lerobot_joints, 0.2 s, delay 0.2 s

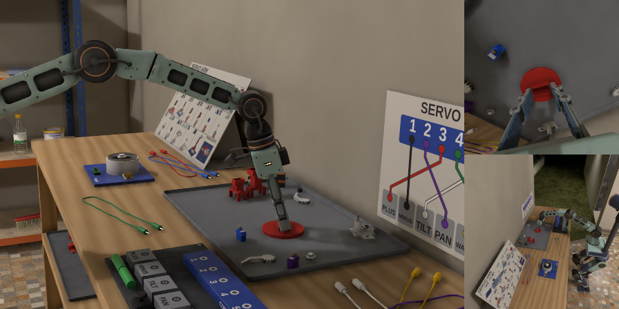R joints 13 61 -7 51 4 52 5, 749 -210 38, 26 -11 -96, 37 93 -1, 43. Torso joints 287. Base. Camera 95 -1373 540, 39 88 -25, 91 -40 1
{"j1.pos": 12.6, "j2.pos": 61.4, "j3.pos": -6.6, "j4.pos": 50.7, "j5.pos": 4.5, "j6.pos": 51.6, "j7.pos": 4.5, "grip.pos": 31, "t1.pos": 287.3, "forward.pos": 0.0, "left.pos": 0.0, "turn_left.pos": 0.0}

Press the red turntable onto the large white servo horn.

{"j1.pos": 12.6, "j2.pos": 61.3, "j3.pos": -6.7, "j4.pos": 50.8, "j5.pos": 4.4, "j6.pos": 51.5, "j7.pos": 4.5, "grip.pos": 24, "t1.pos": 287.3, "forward.pos": -0.1, "left.pos": 0.0, "turn_left.pos": 0.0}
